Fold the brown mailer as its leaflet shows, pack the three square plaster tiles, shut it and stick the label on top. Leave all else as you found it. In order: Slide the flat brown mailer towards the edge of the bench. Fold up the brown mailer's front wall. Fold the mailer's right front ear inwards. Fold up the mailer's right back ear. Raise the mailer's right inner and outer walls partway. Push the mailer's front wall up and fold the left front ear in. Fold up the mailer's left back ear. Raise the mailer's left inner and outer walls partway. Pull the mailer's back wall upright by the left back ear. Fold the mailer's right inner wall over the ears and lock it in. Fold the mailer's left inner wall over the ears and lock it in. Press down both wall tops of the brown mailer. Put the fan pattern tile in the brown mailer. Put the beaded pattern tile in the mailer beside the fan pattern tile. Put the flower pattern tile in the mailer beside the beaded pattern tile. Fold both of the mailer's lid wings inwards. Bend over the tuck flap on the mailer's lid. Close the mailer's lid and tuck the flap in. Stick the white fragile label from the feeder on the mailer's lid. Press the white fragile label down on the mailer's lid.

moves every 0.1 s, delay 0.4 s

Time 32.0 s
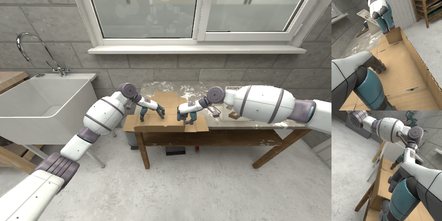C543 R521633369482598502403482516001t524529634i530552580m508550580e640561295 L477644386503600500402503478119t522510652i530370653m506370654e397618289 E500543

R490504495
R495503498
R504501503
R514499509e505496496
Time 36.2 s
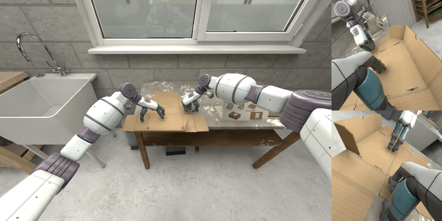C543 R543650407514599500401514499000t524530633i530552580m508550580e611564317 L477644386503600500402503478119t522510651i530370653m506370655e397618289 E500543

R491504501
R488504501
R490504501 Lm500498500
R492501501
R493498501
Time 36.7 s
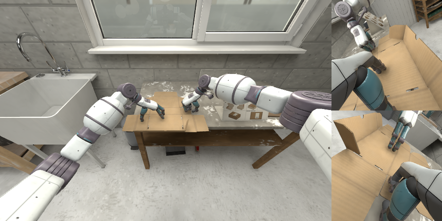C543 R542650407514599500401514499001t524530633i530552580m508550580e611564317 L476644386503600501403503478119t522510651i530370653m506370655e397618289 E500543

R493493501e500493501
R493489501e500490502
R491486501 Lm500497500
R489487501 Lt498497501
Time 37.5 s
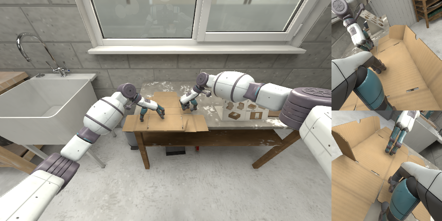C543 R538645407514599500401514500004t524526636i530552580m508550580e610561318 L476644386503600500403503478119t522511651i530370653m505370654e397618289 E500543

R484496500
R486499500
hold
R495508501 Lm502498501
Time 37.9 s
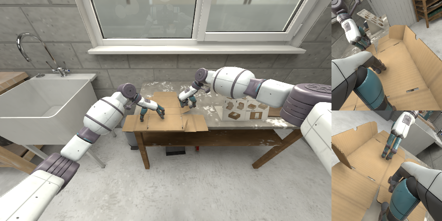C543 R534638408514599500401514500005t524526635i530552580m508550580e609558319 L476644386502600501403503478119t522511652i530370653m505370654e396619289 E500543

R503514501
R509518500e504505497 Lt499498500
R512521500 Lm502499501
R510520500
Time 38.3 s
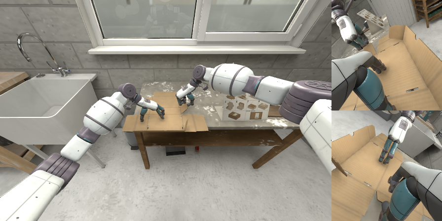C543 R531635408514599501401514500003t524528633i530552580m508550580e609557320 L476644386503600501403503478119t522510652i530370653m505369654e397619289 E500543

R508517501
R508513501 Lm501499500
R511508501
R513504501
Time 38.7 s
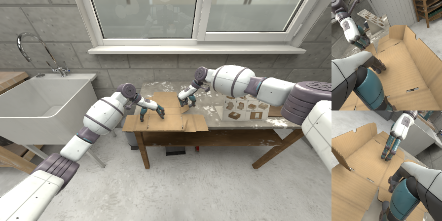C543 R536639407514599500401514500003t524528634i530552580m508550580e610559319 L476644386503600501403503478119t522510652i530370653m506369655e396619289 E500543

R510501501 L500511500
Lm501500501
hold
Lm500500501
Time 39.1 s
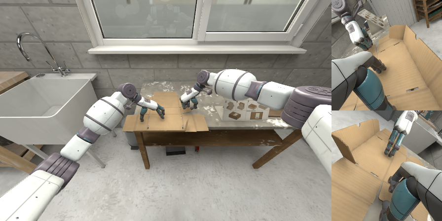C543 R541643407514599500401514499001t524530633i530552580m508550580e612561317 L477644386503600500403503478119t522510651i530370653m506369654e397618289 E500543

hold
Lt498497501
hold
hold
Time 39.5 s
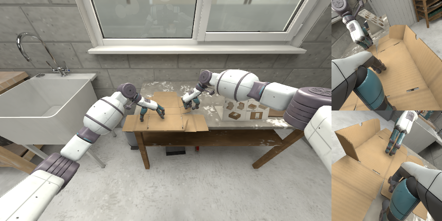C543 R542643407514599500401514499000t524530633i530552580m508550580e613561317 L476644386503600500403503478119t522511651i530370653m506369654e397618289 E500543

R500510502500500504500 Lt497497500
R500522503500499510500e500519496
R497523503500499513500
R491511503500500513500 Lm501501501
R488498502500501511500
R489493501500500507500
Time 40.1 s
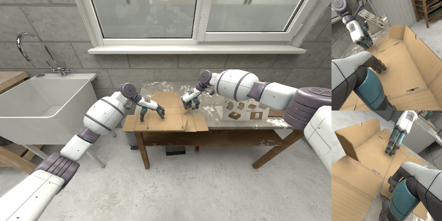C543 R542645407510599500401510499000t524530633i530552580m508550580e613564316 L477644386503600500403503478119t522510652i530370653m506369654e397618289 E500543

R489489501500500504500
R486488501
R482486501 Lm500501501
R479483502
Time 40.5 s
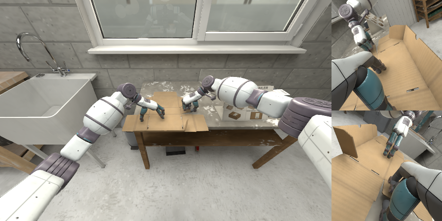C543 R538648408493600500400493499000t524530633i530552580m508550580e613570314 L476644386503600500403503478119t522511651i530370653m506369654e397618289 E500543

R476484501e493490507
R474489501e491491507
R474495501e488495508
R473499502e487499507
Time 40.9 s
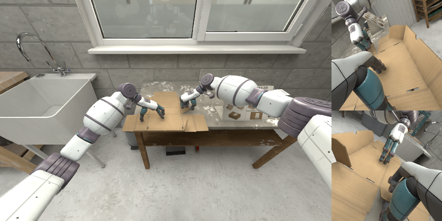C543 R531642407491600500400491499000t524530633i530552580m508550580e612568316 L476644386503600500403503478119t522511651i530370653m506369654e397618289 E500543

R473504501e485501508
R474509501500500498500
R477513501
R481516501500500498500
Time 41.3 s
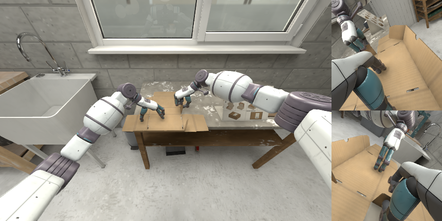C543 R521637407491600500400491499001t524530633i530552580m508550580e607566319 L476644386503600500403503478119t522511651i530370653m506370654e397619289 E500543

R488514501
R494508502500500499500
R505498502500500500500
R514488502500500501500
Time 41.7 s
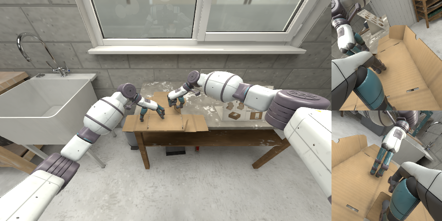C543 R511641407493600500400493499001t524530633i530552580m508550580e601567322 L477644386503600500403503478119t522511651i530370653m506369654e397619289 E500543

R523485502500500502500e518492494
R528489501e519493493
R530497501e517497493
R530503502e515500492
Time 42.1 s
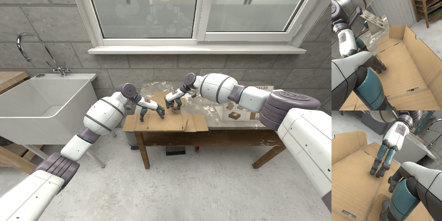C543 R510642407494600500400494499000t524530633i530552580m508550580e601567321 L477644386503600500403503478119t522511651i530370653m506369654e397618289 E500543

R527509502 Lm501501501
R524512501
R528506493500506501500
R538495482500515501500m500500501e551492469
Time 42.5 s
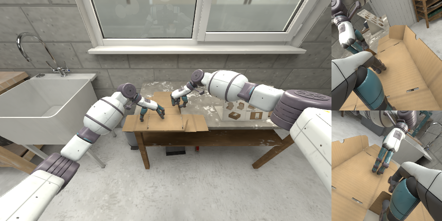C543 R521637407492600500400492499000t524530633i530552580m508550580e609565318 L476644386503600500403503478119t522511651i530370653m506369654e397618289 E500543

R544488472500523502500e566483456
R542490466500527503500e566481449 Lt497497501m500502501
R534497465501529503500e558481448
R525503465501529502500e547476454
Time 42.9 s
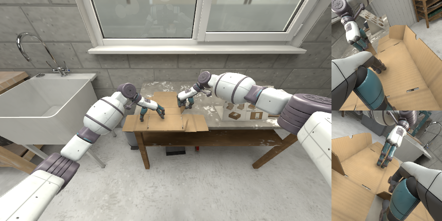C543 R533640405492600501400492504000t524530633i530552580m508550579e621565311 L477644386503600500403503478119t522511651i530370653m506369654e397618289 E500543

R517505468501527502500e535473463
R513507473501523502500e526478470
R510505477501520502500e519490475
R509507478500519501500e518505473
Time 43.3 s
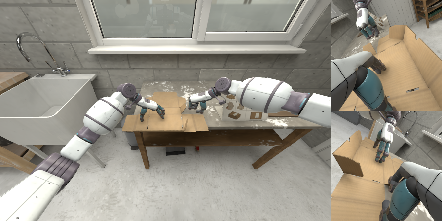C543 R548637392490599505410489542000t524530633i530552580m508550580e644556291 L476644386503600501403503478119t522511651i530370653m506370654e397619289 E500543

R510507478500520501500e518520468
R512506478501521501500e516524467
R513506477502522501500
R514507473502526501500
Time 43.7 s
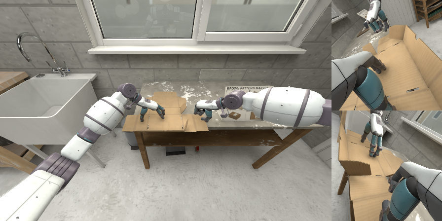C543 R554638381491599510428486568000t524530633i530552580m508550580e654552280 L477644386503600500403503478119t522511652i530370653m506370654e397618289 E500543

R515507470501528501500
R511505480501520501500
R504503493
R500502501500502499500
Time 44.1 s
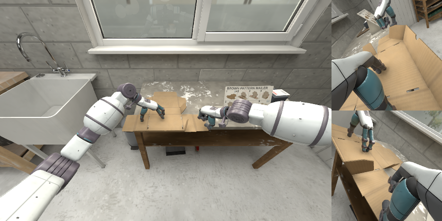C543 R559641371492599514452484586000t524530633i530552580m508550580e660561266 L476644386503600500403503478119t522511652i530370653m506370654e397618289 E500543

hold
hold
hold
hold
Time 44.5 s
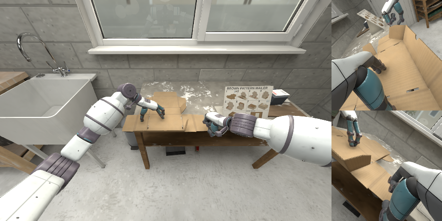C543 R563642364494598517473482595000t524530633i530552580m508550580e662563262 L476644386503600501403503478119t522511652i530370653m506370654e397618289 E500543

hold
R500518502
R499533503e495512506
R499536509e493513510
R499525516
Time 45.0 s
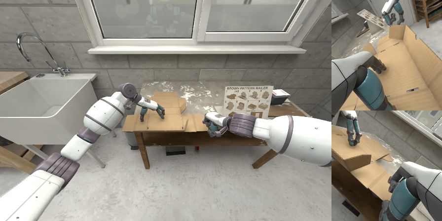C543 R563642363495598517474483595000t524530633i530552580m508550580e662563262 L477644386503600500403503478119t522511652i530370653m506370654e397618289 E500543

R499514521
R499504522
R500488517
R500474507
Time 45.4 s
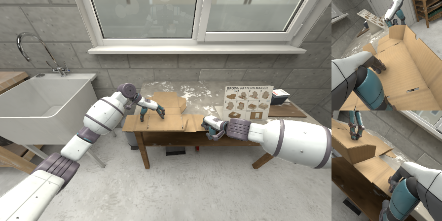C543 R563652366495599516474483595000t524530633i530552580m508550580e659568265 L476644386503600501403503478119t522511652i530370653m506370654e397618289 E500543

R497464502 Lm500501502
R492461501e503483502 Lt498497501
R484460501e499484508 Lt498496501
R476459502e496487513
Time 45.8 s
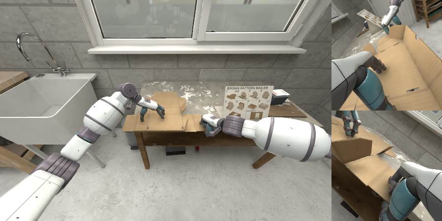C543 R562651372495599516473483595000t524530633i530552580m508550580e658567268 L477644386503600500403503478119t522511652i530370653m506370654e397618289 E500543

R468459502e491491520 Lt498497500m500501501
R462462502e487494526
R457468502e482497531 Lm500501500
R454476502e478500534 Lt499496501
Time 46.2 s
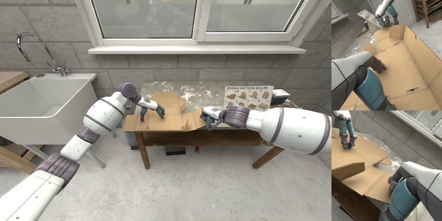C543 R558635372495598517474482595001t524530634i530552580m508550580e658562271 L476644386503600501403503478119t522510652i530370653m506370655e397619289 E500543

R453487502m499500500e474503536
R457496501e475506532
R484501501m500499500e490503512
R514503502m501500500e508498490
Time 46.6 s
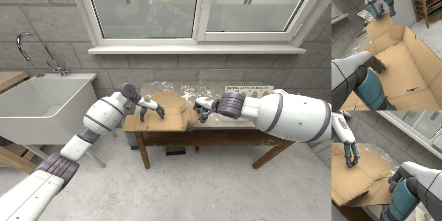C543 R542619372495598517473482595001t523529634i530552580m508550580e651560282 L476644386503600501402503478119t522510652i530370653m506369655e397618289 E500543

R535506502e520495475
R541510501e523494470 Lt498498500m500502501
R544517501 Lt498496500
R545523501 Lt498496501
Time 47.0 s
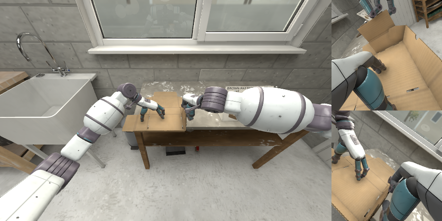C543 R531617372495599517474483595000t524530633i530552580m507550580e647561287 L477644386503600500402503478119t522510652i530370653m506369654e397618289 E500543

R544524502 L500511500
R540520502500498500500 Lt498497501m501502502
R527503503498489499500 Lt498498500
R513486505495479498500e507475494 L499509500
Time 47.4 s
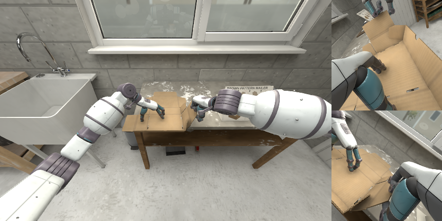C543 R547622372495598517473483595000t524530633i530552580m508550580e656560275 L476644386502600500402503478119t522510652i530370653m506369654e397618289 E500543

R502473508495474497500 L500500499499500501500
R495471510495473497500 L499488499500500501500t499496501
R485470510494472497500 L496471497t500496501
R476468511494472497500 L490457494t501504500m500500499
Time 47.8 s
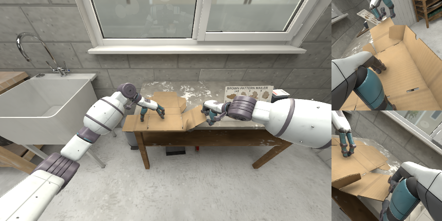C543 R561626373495599515464484592000t524530633i530552580m508550580e660555267 L476644386503600501403503478119t522510652i530370653m506370655e397619289 E500543

R468467511495472496500 L478457488t501506499m499499498
R467470511495474496500 L471463486t501506499m499499499
R477481507496483497500 L477479490
R491492503498493499500 Lt500502500
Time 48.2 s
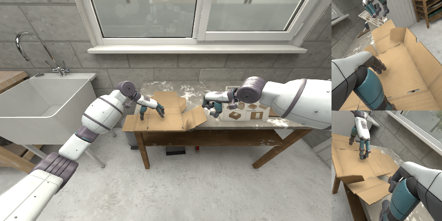C543 R558614375496600506431493572000t524530633i530552580m508550580e657548275 L475636384502600501403503478115t521506653i530370653m506371656e394615289 E500543

hold
hold
hold
hold
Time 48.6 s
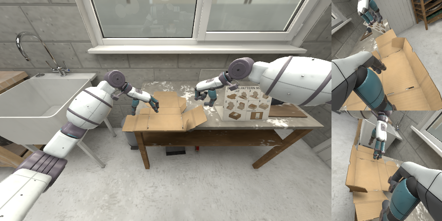C543 R548604378500600500413500549000t524530633i530552580m508550580e650546286 L467623380502600501403503478119t521513652i530370653m506370655e388612288 E500543

R497500499 L498501500
L498501500
R499500499
L499501501
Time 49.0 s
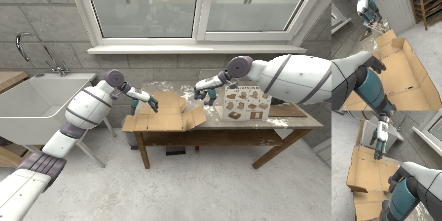C543 R548604378499600500413499549000t524530633i530552580m508550580e649546286 L467623380502600501402502478119t521514652i530370653m506370655e387612288 E500543

hold
L500501500
Rt499500500
Rt500497505i500494515m500500501
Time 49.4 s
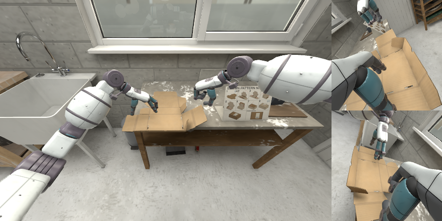C543 R548604378499600500413500549000t524530633i530552580m508550580e649546286 L466624380502600501403502478119t521514652i530370653m506370655e387612288 E500543

Rt499488514i500501549m500501504
Rt499474519i498537571m500501507
Rt499467514i495580555m501504510
Rt499472506i495571525m501503508
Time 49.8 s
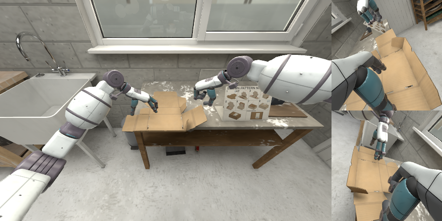C543 R547604378499600500413500549000t524530634i530550583m508550580e649546286 L466624380502600501403502478119t521514652i530370653m506370655e387612288 E500543

Rt499481500i493543500m500503506
Rt499490498i496515496
Ri497506498
hold
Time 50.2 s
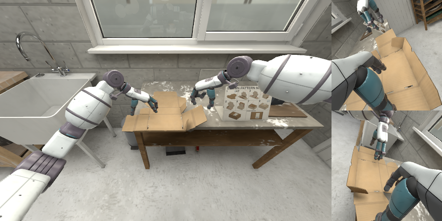C543 R547604378499600500413500549068t522496654i526615656m509553590e649546286 L466624380502600501403502478119t521514652i530370653m506370655e387612288 E500543

hold
Li498500500m500515499
Li495500500m500544489
Li493500499m502565462
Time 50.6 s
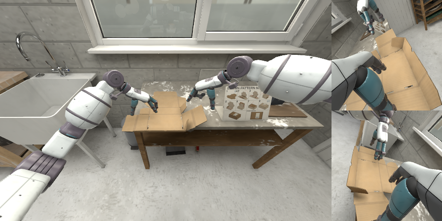C543 R547604378499600500413500549086t521486652i522629653m508554593e649546286 L466624380502600501403502478119t521514652i530370653m506370655e387612288 E500543

Li494500499m503556447
Lm503530457
Lm501509480
Lm500503491
